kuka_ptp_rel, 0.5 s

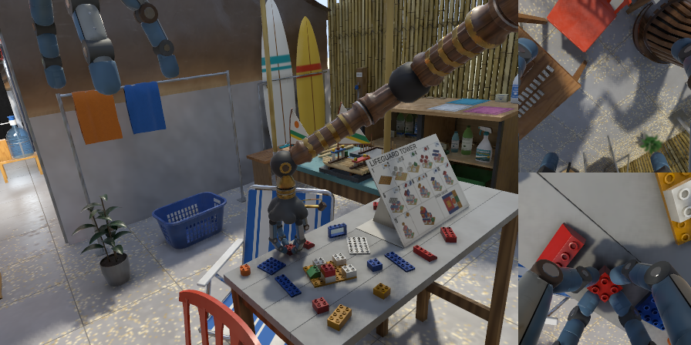R joints 25 61 -111 69 68 -62 -28, 691 -95 26, 0 0 -100, 12 99 0, 25, tips 0 -22 178, 23 0 178, 0 22 178, -22 0 178. L joints -27 107 69 135 -116 -92 -22, 368 479 633, 0 0 -100, 0 -100 0, 195, tips 0 110 179, 110 0 179, 0 -110 179, -110 0 179. Torso joints 585. Base. Camera -65 572 642, 75 -57 -33, -63 -77 -10

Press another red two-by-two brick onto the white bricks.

R: PTP_REL {A1 5.06, A2 3.07, A3 -1.84, A4 12.83, A5 -2.26, A6 -3.65, A7 13.35}
R: GRIP(9.8)
L: PTP_REL {A1 -0.01, A2 0.06, A3 -0.13, A4 0.02, A5 -0.12, A6 -0.03, A7 -0.05}
